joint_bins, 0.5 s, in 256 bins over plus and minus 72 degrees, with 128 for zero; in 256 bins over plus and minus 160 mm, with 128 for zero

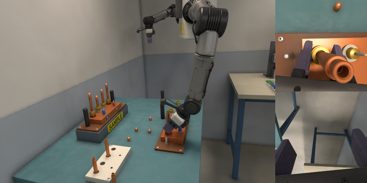R joints 5 102 -13 138 -87 76 -135, 308 -398 428, 0 0 -100, 0 -100 0, 94. L joints 38 82 -118 92 -104 -28 -8, 234 531 76, 58 -28 -76, -43 -90 1, 30. Torso joints 604. Base. Camera 291 1345 519, 9 -95 -30, -99 -7 -8

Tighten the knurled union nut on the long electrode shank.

128 128 128 128 128 128 128 255 128 128 128 128 128 128 128 112 128 128 128 128
